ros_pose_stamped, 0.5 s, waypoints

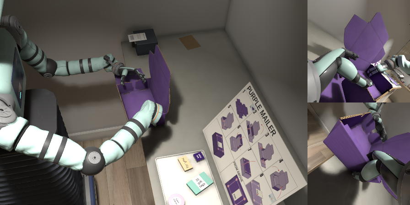R 566 -75 871, 25 -6 -97, -1 100 -6, 11, tips 12 29 103, 17 52 103, 3 52 104. L 509 126 927, -3 -100 0, -99 3 -10, 80, tips 14 4 103, 18 -88 105, 4 -90 105. Base. Camera 392 -895 1956, 13 65 -75, 98 -21 0
right_pose: {position: {x: 0.5656, y: -0.0748, z: 0.8706}, orientation: {x: -0.008, y: 0.991, z: -0.031, w: 0.128}}
right_gripper: {position: 0.0107}
right_thumb: {thumb_x: 0.0125, thumb_y: 0.0286, thumb_z: 0.1025}
right_index: {index_x: 0.0175, index_y: 0.0516, index_z: 0.1030}
right_middle: {middle_x: 0.0030, middle_y: 0.0521, middle_z: 0.1036}
left_pose: {position: {x: 0.5086, y: 0.1257, z: 0.9267}, orientation: {x: 0.469, y: -0.531, z: 0.516, w: 0.481}}
left_gripper: {position: 0.0796}
left_thumb: {thumb_x: 0.0143, thumb_y: 0.0035, thumb_z: 0.1030}
left_index: {index_x: 0.0180, index_y: -0.0876, index_z: 0.1048}
left_middle: {middle_x: 0.0037, middle_y: -0.0898, middle_z: 0.1048}
base: {forward: 0.0000, left: 0.0000, turn_left: 0.000}

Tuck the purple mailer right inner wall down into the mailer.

right_pose: {position: {x: 0.5657, y: -0.0756, z: 0.8704}, orientation: {x: -0.001, y: 0.991, z: 0.031, w: 0.129}}
right_gripper: {position: 0.0000}
right_thumb: {thumb_x: 0.0163, thumb_y: 0.0525, thumb_z: 0.0930}
right_index: {index_x: 0.0166, index_y: 0.0399, index_z: 0.0993}
right_middle: {middle_x: 0.0041, middle_y: 0.0407, middle_z: 0.1003}
left_pose: {position: {x: 0.5091, y: 0.1257, z: 0.9226}, orientation: {x: 0.468, y: -0.531, z: 0.516, w: 0.482}}
left_gripper: {position: 0.0803}
left_thumb: {thumb_x: 0.0095, thumb_y: 0.0058, thumb_z: 0.1027}
left_index: {index_x: 0.0182, index_y: -0.0890, index_z: 0.1039}
left_middle: {middle_x: -0.0013, middle_y: -0.0900, middle_z: 0.1047}
base: {forward: -0.0001, left: 0.0000, turn_left: 0.000}
